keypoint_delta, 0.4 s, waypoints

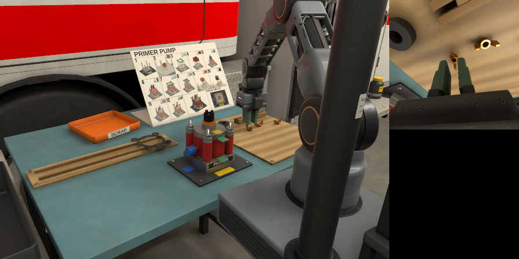R 202 422 1082, 0 100 0, 92 0 40, 16. Base. Camera 466, 0 39 92, 100 -1 0

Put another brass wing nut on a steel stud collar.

R500516499500501501500501501 B500500500
